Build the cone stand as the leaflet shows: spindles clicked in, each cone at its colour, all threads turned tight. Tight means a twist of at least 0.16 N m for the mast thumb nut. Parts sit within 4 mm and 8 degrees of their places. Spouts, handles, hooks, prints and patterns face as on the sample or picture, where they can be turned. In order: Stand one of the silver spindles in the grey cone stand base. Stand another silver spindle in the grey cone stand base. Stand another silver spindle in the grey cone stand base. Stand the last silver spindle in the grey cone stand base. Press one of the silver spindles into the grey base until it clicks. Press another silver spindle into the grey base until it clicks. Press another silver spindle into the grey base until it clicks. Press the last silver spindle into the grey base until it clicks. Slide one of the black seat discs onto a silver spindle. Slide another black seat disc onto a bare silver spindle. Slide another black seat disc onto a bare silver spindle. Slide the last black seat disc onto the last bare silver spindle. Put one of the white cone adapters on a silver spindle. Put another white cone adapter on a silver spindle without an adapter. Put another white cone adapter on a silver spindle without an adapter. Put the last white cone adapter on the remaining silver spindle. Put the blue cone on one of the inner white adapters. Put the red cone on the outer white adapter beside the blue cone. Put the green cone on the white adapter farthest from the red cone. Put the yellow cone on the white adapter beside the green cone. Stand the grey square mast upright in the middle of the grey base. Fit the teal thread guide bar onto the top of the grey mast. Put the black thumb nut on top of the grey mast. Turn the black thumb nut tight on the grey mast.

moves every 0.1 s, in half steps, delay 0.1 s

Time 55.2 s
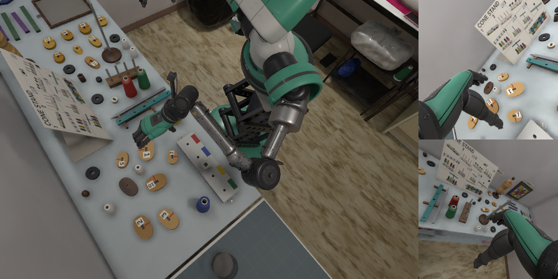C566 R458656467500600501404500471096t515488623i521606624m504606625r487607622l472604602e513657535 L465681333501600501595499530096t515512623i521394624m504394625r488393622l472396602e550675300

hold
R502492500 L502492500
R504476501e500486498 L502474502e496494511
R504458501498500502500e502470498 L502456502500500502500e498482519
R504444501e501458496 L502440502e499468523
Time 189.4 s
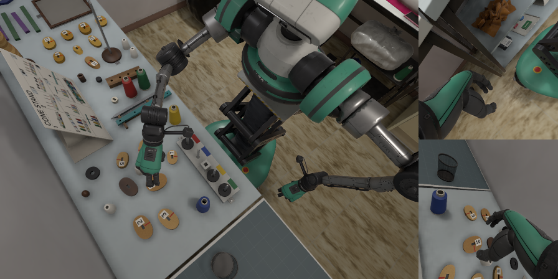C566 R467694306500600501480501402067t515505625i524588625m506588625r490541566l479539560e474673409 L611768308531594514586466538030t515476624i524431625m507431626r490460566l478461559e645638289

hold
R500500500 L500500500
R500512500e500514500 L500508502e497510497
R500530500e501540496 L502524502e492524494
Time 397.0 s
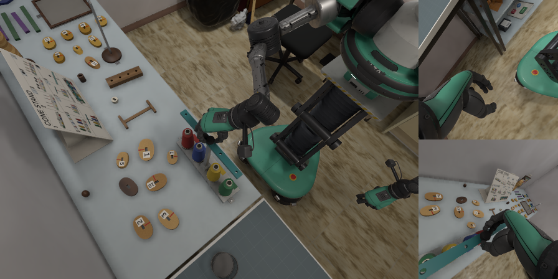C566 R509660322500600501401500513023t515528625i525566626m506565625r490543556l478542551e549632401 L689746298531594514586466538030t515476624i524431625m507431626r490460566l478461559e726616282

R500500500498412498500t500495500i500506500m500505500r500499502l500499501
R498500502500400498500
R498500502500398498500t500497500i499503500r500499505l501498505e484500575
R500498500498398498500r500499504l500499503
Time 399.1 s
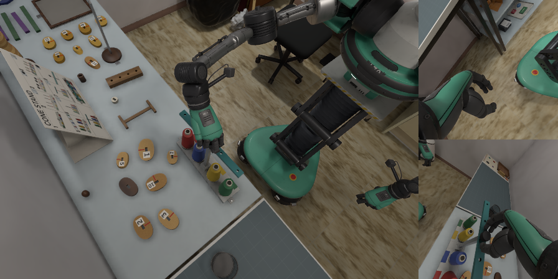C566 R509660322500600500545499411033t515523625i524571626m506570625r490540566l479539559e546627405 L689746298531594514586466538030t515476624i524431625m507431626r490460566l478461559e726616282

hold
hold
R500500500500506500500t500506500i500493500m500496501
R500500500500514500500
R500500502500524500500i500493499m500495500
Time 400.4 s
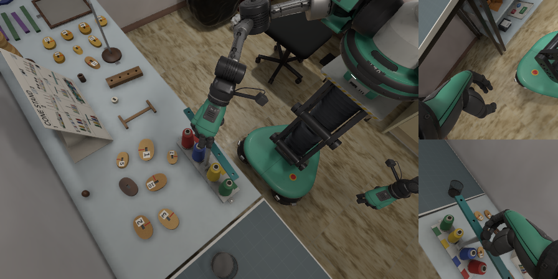C566 R509660322500600500451499413017t512531623i525564625m506562624r490540561l479539555e544632422 L689746298531594514586466538030t515476624i524431625m507431626r490460566l478461559e726616282

Rt506513496i498491497m500496498l500500498
Rt506514496i498490497r500501497l500501498
Rt506515496l500501498
Rt506517495i497489497m500495499
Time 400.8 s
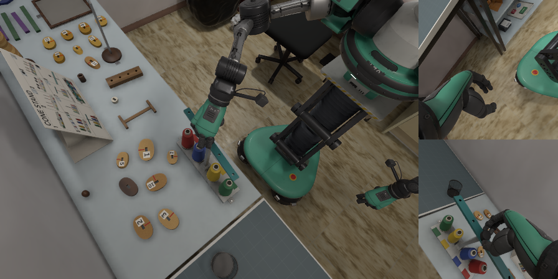C566 R509660322500600500452500413017t513531624i524564625m506562624r491541558l479540552e544632422 L689746298531594514586466538030t515476624i524431625m507431626r490460566l478461559e726616282

R502498500r499501498l500501499
Rt506516495
Rt505515495m500496498r499501499l500501499
Rt505513496i499490497m500497498r500502499l500501499
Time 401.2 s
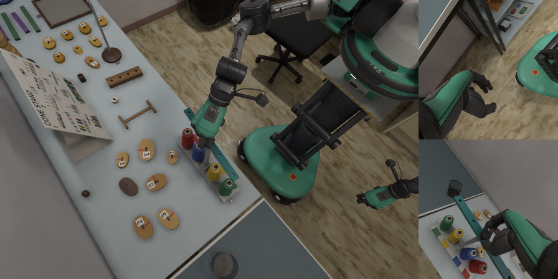C566 R509660322500600500452500412017t514531624i524564626m506562624r490542556l478541551e544632422 L689746298531594514586466538030t515476624i524431625m507431626r490460566l478461559e726616282

Rt505512497i499491497
hold
R500498502500524500500t505511497m500498499
R502498502502566500500t505514496i498490497m500497499
R502498500502600500500t505515496i498489497m499496499
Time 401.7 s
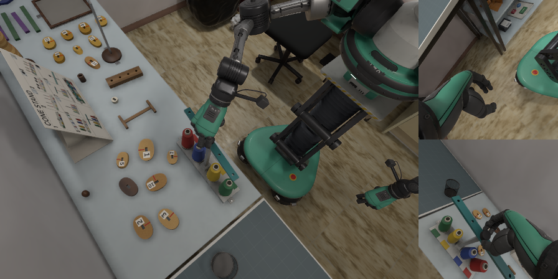C566 R509660323500600500436500423018t514530624i524564625m506562624r490543556l478542551e544632422 L689746298531594514586466538030t515476624i524431625m507431626r490460566l478461559e726616282

R502498500500612502500t505514496i498490497
R502496500500590502500t506516495i498489497
R500496500500550502500t508515496i498490497
Rt509513496i498491497m500497499
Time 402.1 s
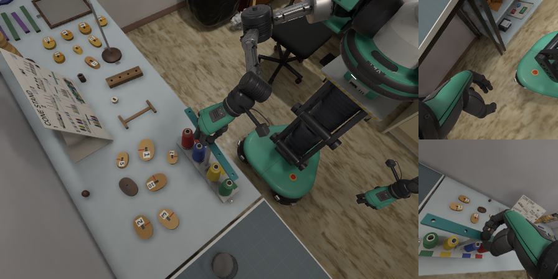C566 R509660322500600499404500471016t511531624i525563625m505562624r490543556l478542551e545632412 L689746298531594514586466538030t515476624i524431625m507431626r490460566l478461559e726616282

Rt510512497i498492498m500498499
Rt511511497i498493498
Rt511510497m500499499
Rt509509498
R500498498500516500500m501500500
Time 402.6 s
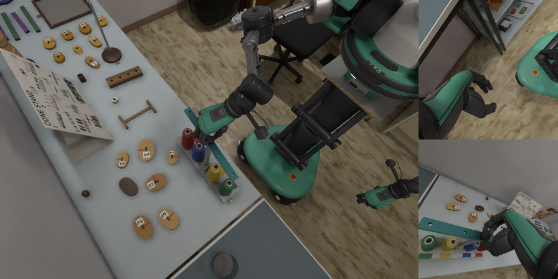C566 R509660323500600500404500472017t512530624i525563626m505562624r490543556l478542551e545632412 L689746298531594514586466538030t515476624i524431625m507431626r490460566l478461559e726616282

R502498500500544500500t509510497i497492497
R502498500502566500500t509511497m500499500e513488442
R502498498502576502500
R502498498502562502500t511513496i498491497m500498499
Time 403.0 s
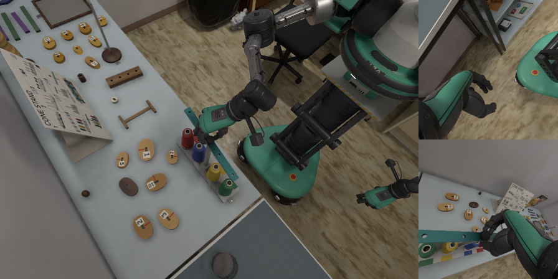C566 R509660323500600500400500503017t514531624i524564625m506561624r490543556l478542551e548631403 L689746298531594514586466538030t515476624i524431625m507431626r490460566l478461559e726616282

R504500499500534500500t508515496i499490497m500497499
Rt508515495i499490497
R500500498500502500500t508515495i498489497m500497499
Rt507513496m500499500
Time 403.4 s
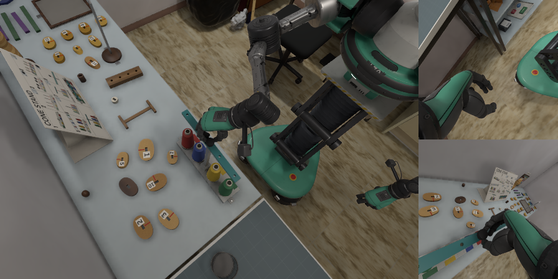C566 R509660323500600500403500524013t515533623i524563625m506558623r490543556l478542551e549630399 L689746298531594514586466538030t515476624i524431625m507431626r490460566l478461559e726616282

Rt506509497i499492498
R499500496500494500500t502503499i500498499m500501500
R499500496500486500500t500499500i501501500m500501500
R500500498500472500500t501499500i500502500m500502500
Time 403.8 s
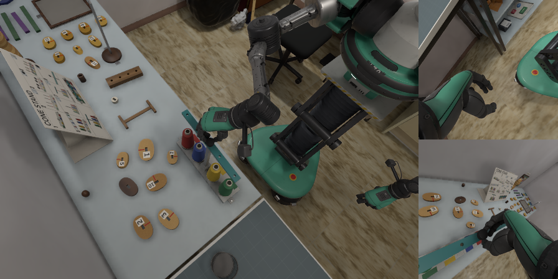C566 R509660323500600500402500522014t514532623i524563625m506558623r490543556l478542551e549631400 L689746298531594514586466538030t515476624i524431625m507431626r490460566l478461559e726616282

R500500498500456500500t501499500i500502500m500503500
R500500498500430498500t501498500i500502500m500504500
R500500500500408498500t501495500i500505500m500507501r500499501l500499501e479502579
R498500502500396498500t502493501i500505500m500507502r500499502
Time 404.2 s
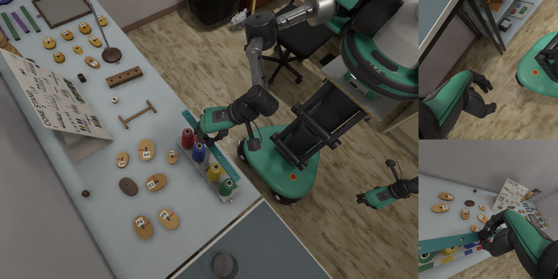C566 R509660322500600500401500485020t514529624i524567626m506562623r490543556l478542551e546632410 L689746298531594514586466538030t515476624i524431625m507431626r490460566l478461559e726616282

R498500502498402498500t501495501m500506502r500498506l500499504
R498500502498436498500i500501500m500504502r500499504l501497505
R500500500498472500500m500503501r500498507l501498506
Rr500499505l501499504
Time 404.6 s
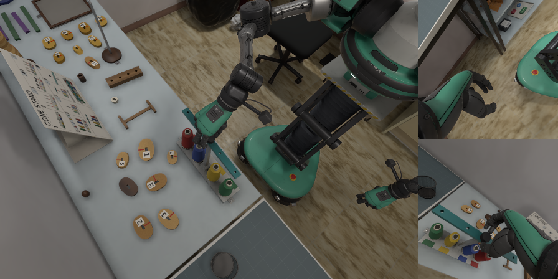C566 R509660322500600500424500435031t515523625i524571625m506569625r490541561l478539555e544632420 L689746298531594514586466539030t515476624i524431625m507431626r490460566l478461559e726616282

Rr500499504l500501503
Rr500500502l500500502
hold
hold
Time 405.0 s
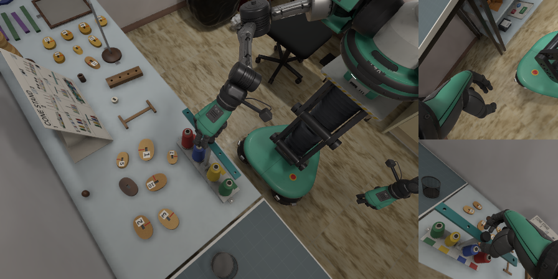C566 R509660322500600500425499434032t515523625i524571625m506570625r490540566l478539559e544632420 L689746298531594514586466538030t515476624i524431625m507431626r490460566l478461559e726616282

hold
R500500502
hold
hold
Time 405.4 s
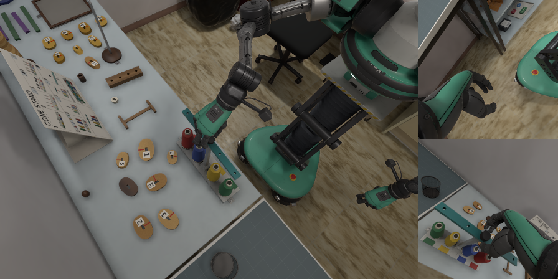C566 R509660323500600500424500434032t515523625i524571625m506570625r490540566l478539559e544632420 L689746298531594514586466538030t515476624i524431625m507431626r490460566l478461559e726616282

R500500500
hold
R500500500500502500500t500506500i500494500m500494500
R500500500500504500500t500511500i500489500m500489500
Rt501511498i499495499m500495499r500500499l501501499
R500498500500502500500t502525491i498488496m500489495r500500497l501501498
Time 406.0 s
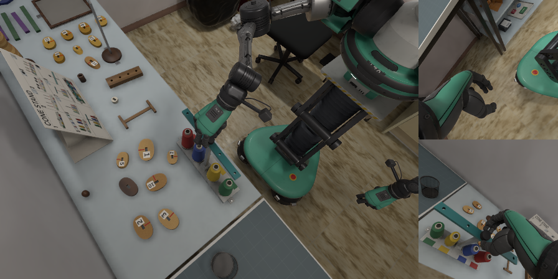C566 R509660322500600500423500436020t515529625i524565626m506563626r490540566l479539559e544632420 L689746298531594514586466538030t515476624i524431625m507431626r490460566l478461559e726616282

R500498500500502500500t505538481i497481492m499485491l501500497
R500498500500504500500i497479492m499483491r500500497l501500497
R500498500500504500500t503527488i498483494m499487494r500500497
R502498500500506500500t503525489m500488495r500500497l500500498
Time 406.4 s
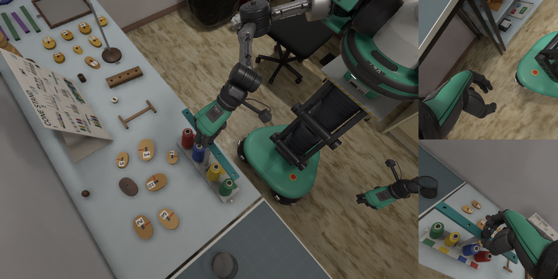C566 R509660322500600500422500438016t515533623i524566625m505563624r490540562l479539556e544632419 L689746298531594514586466538030t515476624i524431625m507431626r490460566l478461559e726616282

R500498500500516500500r500500497l500500498
R502498502500530500500t503526489r500500497l500500498
R500498502502538500500
R500498500502542500500i496485495r500501498l500501498
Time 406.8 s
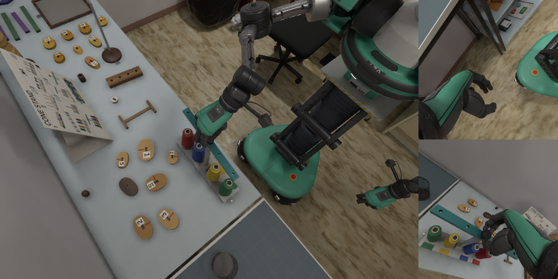C566 R509660323500600500412500452016t513533623i525565625m505563624r491540559l479539553e545633417 L689746298531594514586466538030t515476624i524431625m507431626r490460566l478461559e726616282

R500498500500542502500
R502498500500542502500t508530487i496483494m500486494r499501498e503492470
R500498502500542500500t511534484i497481493m500483492r499501499l500501499
R500498500502542500500t512537481i497479492m500482491
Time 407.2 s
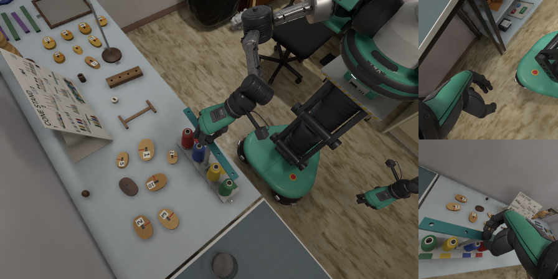C566 R509660322500600499402500479015t509533623i524564625m506563624r490541557l479541552e545632411 L689746298531594514586466538030t515476624i524431625m507431626r490460566l478461559e726616282

R500498502502542500500t514537481r500501499l500501499
R500498500502542500500r500502499
R500498502500534500500t517536481
R500498502500520502500
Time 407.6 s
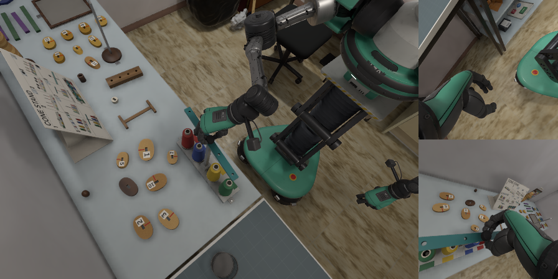C566 R509661322500600500400500506013t506534622i525561624m508563624r490543556l478542551e548631404 L689746298531594514586466538030t515476624i524431625m507431626r490460566l478461559e726616282

Rt519534483i495484493m497483492
Rt520532484m497484492
Rt520531485i496485494m498485493
Rt515524490i497488495m500490495
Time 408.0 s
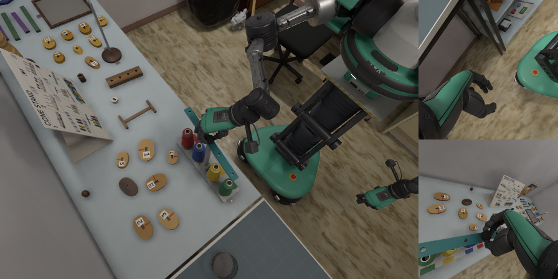C566 R509661323499600500400499509013t509534623i524564625m504560623r490543556l478542551e548631403 L689746298531594514586466538030t515476624i524431625m507431626r490460566l478461559e726616282

Rt504508498i499494499m501499500
Rt497499500i500499500m501503501
Rt497499500i500499500m501504501
Rt498498499i499500499m500504500
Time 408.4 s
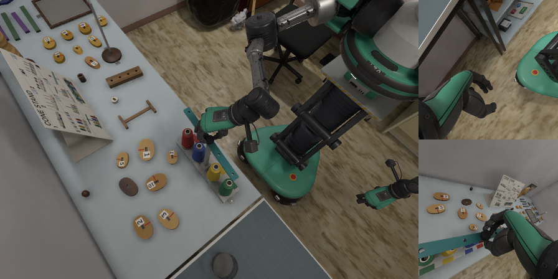C566 R509660323499600500400499509017t507532623i526564625m505562624r490543556l478542551e548631403 L689746298531594514586466538030t515476624i524431625m507431626r490460566l478461559e726616282

Rt500498499i499502499m500504500
Rt502494500i499505500m500505501r500499501l500499501
Rt506493501i499506500r500500503l501498503
Rt507495502i499504501m501502501r500499504l501498505
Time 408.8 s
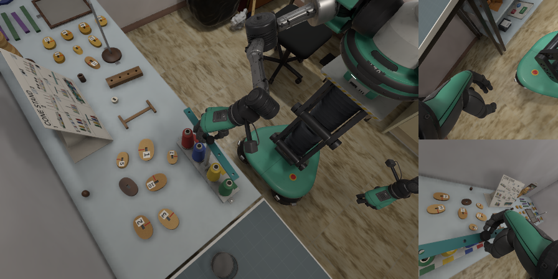C566 R509660323499600500400499509027t508527623i524569625m506568625r490542557l478541552e548631403 L689746298531594514586466538030t515476624i524431625m507431626r490460566l478461559e726616282

Ri500500501r500498507
Rt503500501m501501500
Rr500499504l500500502
Rr500500502
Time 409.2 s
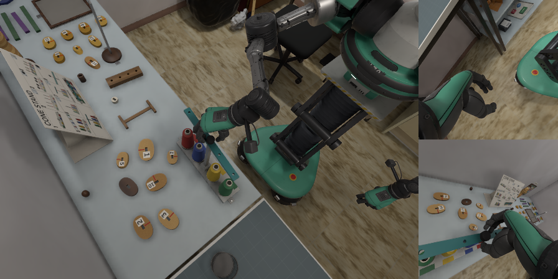C566 R509660323499600500400499509029t514524624i524569626m507569625r490540564l479539557e548631403 L689746298531594514586466538030t515476624i524431625m507431626r490460566l478461559e726616282

Rt501500500r500500502l500500502
R500500500500478498500t501499500i499502500m500501500
R498500500500442498500l500500502
R498500500500412498500e481502576
R498498502500402500500
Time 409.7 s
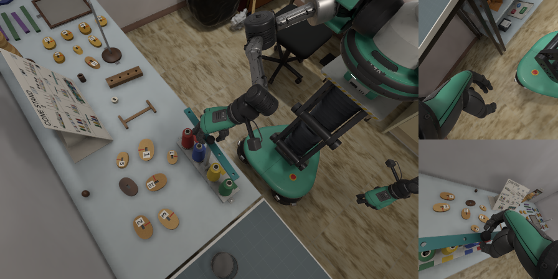C566 R509661322500600500401500484031t515524624i523570626m507570625r490540566l478539559e546632411 L689746298531594514586466538030t515476624i524431625m507431626r490460566l478461559e726616282

R498498502498420500500
R500498500498456500500
hold
hold
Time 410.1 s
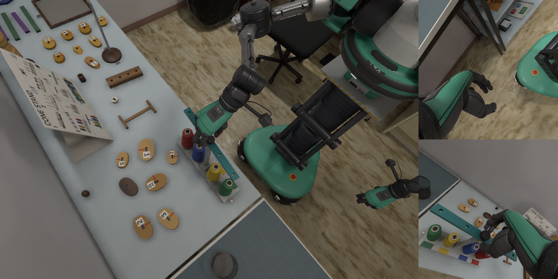C566 R509660323499600500418500443032t515524624i523571626m507570625r490540566l478539559e544632418 L689746298531594514586466539030t515476624i524431625m507431626r490460566l478461559e726616282

hold
R498500502500502500500t500503500i500496500m500498500
R498500502500504500500t500508500i500490500m500492500
R500500500500504500500t500504499i500497499m500499499
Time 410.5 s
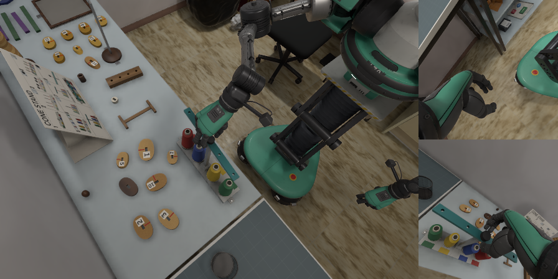C566 R509660323499600500418500443029t515525624i523569626m507569625r490540566l478539559e544632418 L689746298531594514586466538030t515476624i524431625m507431626r490460566l478461559e726616282

R502500498500504498500t502518495i499491497m499492497r500500498l501500499
Rt504532487i498484494m499486494r500500497l501500497
R500498500500504500500t505540480i497477491m499481491
R500498502500506502500t506537481m499484493r500500497
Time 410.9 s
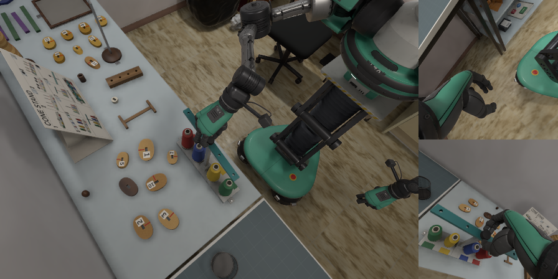C566 R509661322500600500416500445017t514532623i524566625m506562623r490540564l479539557e544632418 L689746298531594514586466538030t515476624i524431625m507431626r490460566l478461559e726616282

R500498500500510500500t506534484i497478492m499486494r500500497l501501498
R500498500500520500500t506529487i497480493m499487495l501501498
R500498500500532500500t508533484i497478492m500486494r500500497l500501498
R502498500500538500500t509537481i496477491m500484493l500500498
